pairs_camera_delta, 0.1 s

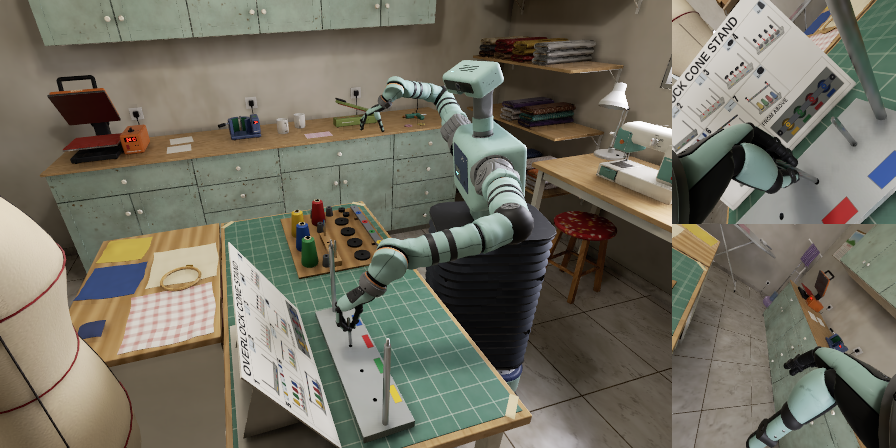R 160 -422 1720, 4 87 49, -89 -18 41, 81, tips 13 -10 103, 18 89 104, 3 90 105. L 33 242 925, 4 87 48, 96 -17 23, 0, tips 12 -32 104, 20 -45 105, 5 -42 105. Base. Camera 1607, -4 -88 -48

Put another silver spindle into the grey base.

R: position x=+0 y=+0 z=+0 rotation rx=-0.1 ry=+0.0 rz=+0.0 | L: position x=+0 y=+5 z=+3 rotation rx=-0.1 ry=+0.0 rz=+0.0 thumb thumb_x=+0 thumb_y=-5 thumb_z=-1 index index_x=-1 index_y=+4 index_z=-2 middle middle_x=+0 middle_y=+0 middle_z=+0 | base forward=+0 left=+0 turn_left=+0.0
